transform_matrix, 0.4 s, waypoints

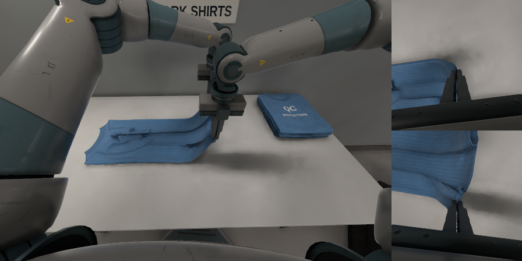R 447 -53 155, -1 2 -100, 8 -100 -2, 3. L 656 -38 155, 0 2 -100, 8 -100 -2, 4. Base. Head 3 49. Camera 134 3 537, 66 4 -75, 5 -100 0
right matrix: 0.997 0.077 -0.005 0.447 0.077 -0.997 0.019 -0.053 -0.004 -0.020 -1.000 0.155; gripper: 0.003
left matrix: 0.997 0.081 0.001 0.656 0.081 -0.996 0.024 -0.038 0.003 -0.024 -1.000 0.155; gripper: 0.004
base: 0.000 0.000 0.000
head: 0.052 0.849

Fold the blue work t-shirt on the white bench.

right matrix: 0.997 0.077 -0.005 0.441 0.077 -0.997 -0.001 -0.010 -0.006 0.001 -1.000 0.196; gripper: 0.005
left matrix: 0.997 0.081 0.000 0.651 0.081 -0.997 0.007 0.005 0.001 -0.007 -1.000 0.195
base: 0.000 0.000 -0.001
head: 0.050 0.849
